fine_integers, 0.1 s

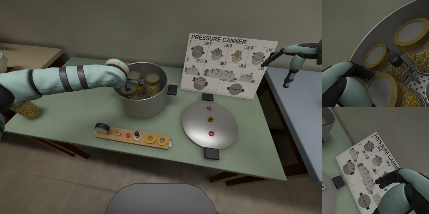R 477 -361 312, 0 0 -100, 99 17 0, 81, tips 13 -10 103, 18 89 104, 3 90 105. L 576 152 135, 0 0 -100, -97 -23 0, 66, tips 13 0 105, 17 -79 105, 4 -79 105. Base. Head 0 45. Camera 162 -1 578, 58 0 -82, 0 -100 0
47729,-36147,31220,20234,24001,30,8060,1262,-1035,10330,1783,8899,10428,339,8963,10528,57565,15203,13456,24619,-19477,66,6629,1272,0,10457,1748,-7914,10548,377,-7863,10512,0,0,0,-20,7850

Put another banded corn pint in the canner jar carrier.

47712,-36147,31227,20230,23996,35,8060,1258,-1031,10331,1784,8896,10429,337,8961,10529,57459,15180,13461,24527,-19582,34,6667,1264,103,10457,1750,-8022,10546,371,-7970,10512,3,10,2,-25,7855
